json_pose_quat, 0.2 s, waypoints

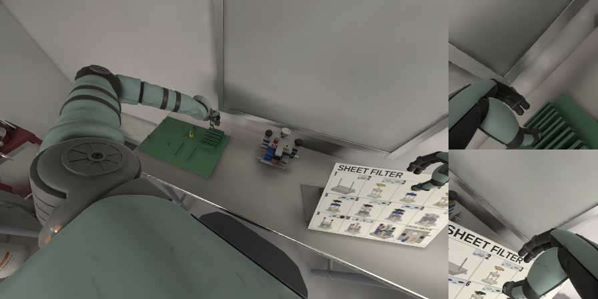R 444 -268 336, 0 -1 -100, 100 1 0, 43, tips 12 12 104, 18 67 105, 3 67 106. L 489 374 135, 0 0 -100, -98 -18 0, 32, tips 13 -17 104, 18 -61 105, 4 -62 105. Base. Head 33 54. Camera 56 40 673, 50 32 -81, 54 -84 0
{"right": {"position": [0.444, -0.268, 0.336], "rotation": [0.002, 0.704, 0.710, -0.002], "gripper": 0.043, "thumb": [0.012, 0.012, 0.104], "index": [0.018, 0.067, 0.105], "middle": [0.003, 0.067, 0.106]}, "left": {"position": [0.489, 0.374, 0.135], "rotation": [0.000, 0.767, -0.641, 0.002], "gripper": 0.032, "thumb": [0.013, -0.017, 0.104], "index": [0.018, -0.061, 0.105], "middle": [0.004, -0.062, 0.105]}, "base": [0.000, 0.000, 0.000], "head": [0.568, 0.934]}

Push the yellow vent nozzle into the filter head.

{"right": {"thumb": [0.013, 0.011, 0.104], "middle": [0.003, 0.067, 0.105]}, "left": {"position": [0.472, 0.420, 0.121], "rotation": [0.000, 0.769, -0.639, 0.001]}, "head": [0.567, 0.934]}
